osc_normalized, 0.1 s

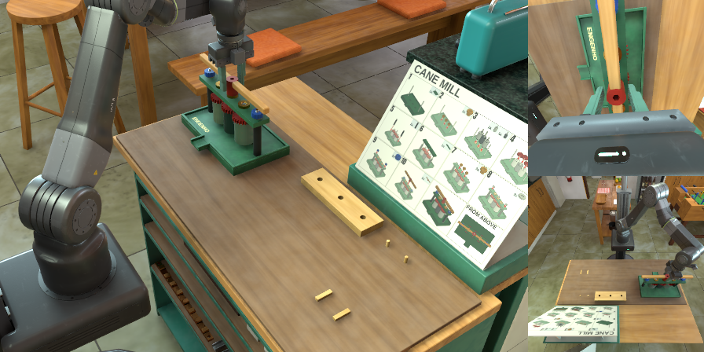R 611 270 190, 0 0 -100, 100 -1 0, 44. Base. Camera -90 -961 1019, 43 65 -63, 84 -54 1

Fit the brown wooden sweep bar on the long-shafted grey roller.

[0.001, -0.004, 0.048, 0.000, 0.000, 0.000, 0.21, 0.000, 0.000, 0.000]
